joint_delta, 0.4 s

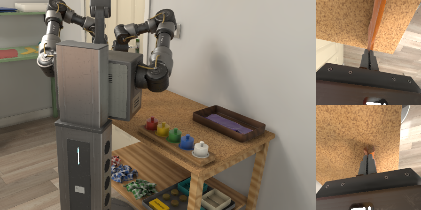R joints 123 -3 -98 118 -65 24 -23, 357 19 128, 0 0 -100, -83 56 0, 2. L joints 129 24 -122 116 -62 26 54, 474 190 129, 0 0 -100, -83 56 0, 2. Torso joints 594. Base. Camera -1259 -586 687, 91 21 -36, 25 -97 6

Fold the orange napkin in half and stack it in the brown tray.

R549551511481479572391503 L541481528460468574532502 B500500500
